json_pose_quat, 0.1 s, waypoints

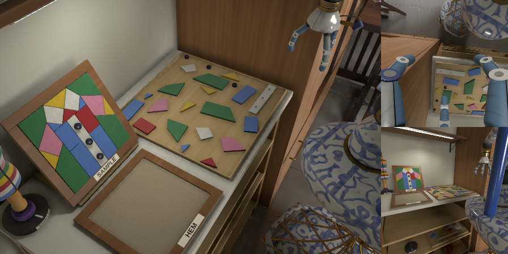R 353 -74 221, 0 0 -100, 12 99 0, 126, tips 0 -71 147, 62 35 147, -62 35 147. Base. Camera -60 802 845, 51 -45 -73, -66 -75 -1
{"arm": {"position": [0.353, -0.074, 0.221], "rotation": [0.000, -0.059, -0.998, 0.000], "gripper": 0.126, "thumb": [0.000, -0.071, 0.147], "index": [0.062, 0.035, 0.147], "middle": [-0.062, 0.035, 0.147]}, "base": [0.000, 0.000, 0.000]}

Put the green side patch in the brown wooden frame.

{"arm": {"position": [0.368, -0.065, 0.210], "rotation": [0.001, -0.172, -0.985, 0.000], "gripper": 0.112, "thumb": [0.000, -0.065, 0.147], "index": [0.053, 0.030, 0.147], "middle": [-0.053, 0.031, 0.147]}}
